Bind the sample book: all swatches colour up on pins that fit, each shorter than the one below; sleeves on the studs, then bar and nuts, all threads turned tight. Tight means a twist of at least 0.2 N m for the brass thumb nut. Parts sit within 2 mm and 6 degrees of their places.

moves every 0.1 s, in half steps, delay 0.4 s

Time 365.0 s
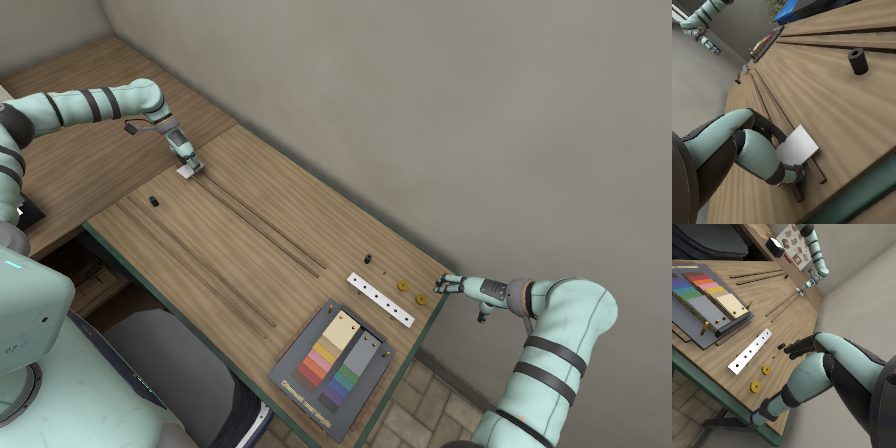C558 R580644295500600500421500561080t513490603i518589604m503590605e553611229 L414681401501600499420502560025t513487604i513435605m505464560e353618363

L531438466
L550456447m500500498
L567478430500502500500
L573488423
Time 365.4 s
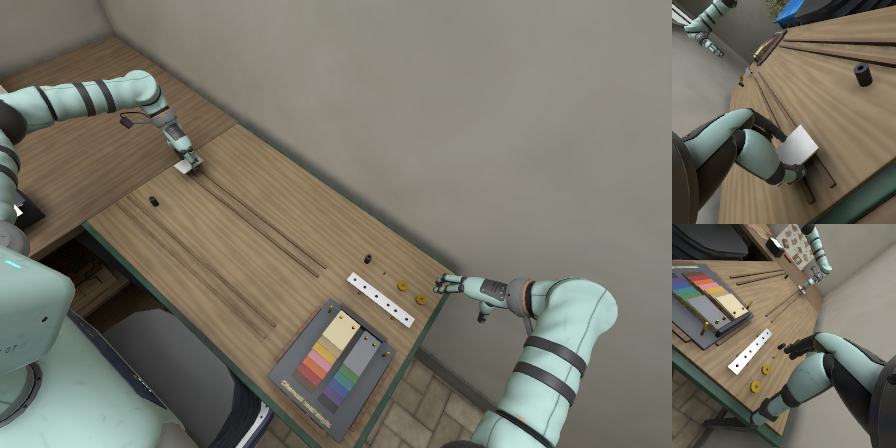C558 R580644295500600500421500561080t513490603i518589604m503590605e553611229 L414674400501600499420501560025t513486604i513435605m505463556e352615363

L573492423m500499498
L573492423
L573492423
L573494423
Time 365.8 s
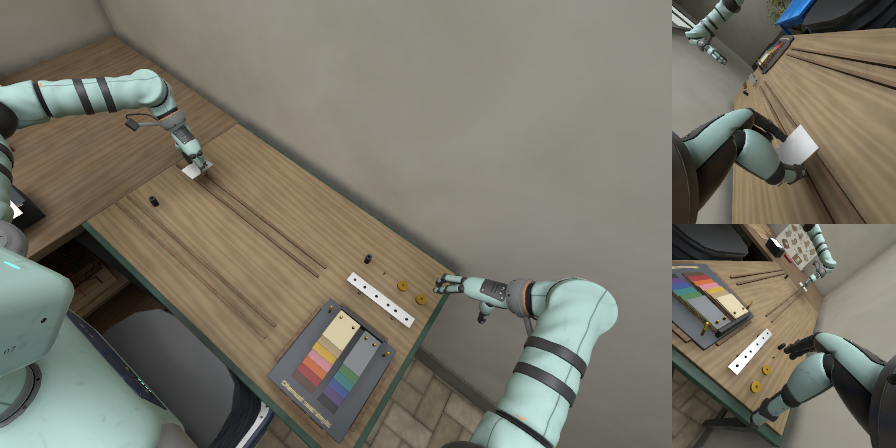C558 R580644295500600500421500561080t513490603i518589604m503590605e553611229 L427667388501600500421501561025t513486604i513435605m505463554e351611363

L573494423
L573492423e554506517
L573492423e562504516
L573492423
